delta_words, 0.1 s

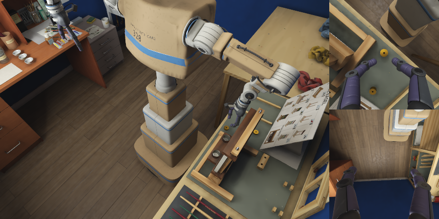R -453 558 841, 0 100 0, 73 0 -68, 126, tips 0 -74 146, 0 74 147. L 298 1007 691, -22 98 -2, -10 -1 99, 35, tips 0 26 146, 0 -25 146. Base. Camera 1100, -5 79 62, 100 6 0

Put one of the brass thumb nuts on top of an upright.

R right 0 L left 3 down 19 tipnear 1 ccw 2 tipright 1 open 1t500500500 B500500500
